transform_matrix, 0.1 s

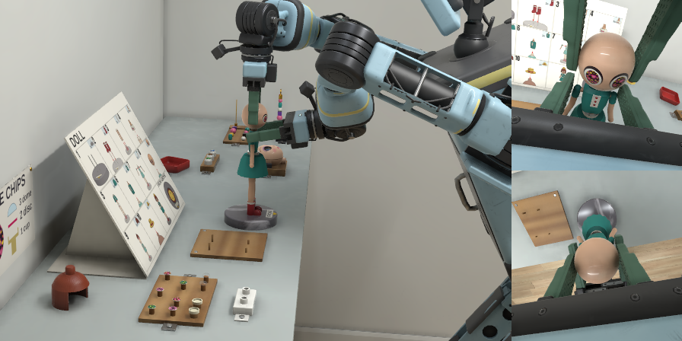R 557 -6 244, 0 0 -100, 2 -100 0, 55. L 556 -5 204, 98 -1 -22, -1 -100 0, 61. Base. Camera 406 1756 657, 8 -95 -29, -100 -9 4
right matrix: 1.000 0.022 -0.003 0.557 0.022 -1.000 0.000 -0.006 -0.003 0.000 -1.000 0.244; gripper: 0.055
left matrix: 0.217 -0.009 0.976 0.556 -0.006 -1.000 -0.008 -0.005 0.976 -0.004 -0.218 0.204; gripper: 0.061
base: 0.000 0.000 0.000

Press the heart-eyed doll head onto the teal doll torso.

right matrix: 1.000 0.022 -0.003 0.556 0.022 -1.000 0.000 -0.006 -0.003 0.000 -1.000 0.243; gripper: 0.067
left matrix: 0.217 -0.010 0.976 0.556 -0.005 -1.000 -0.009 -0.005 0.976 -0.003 -0.217 0.204
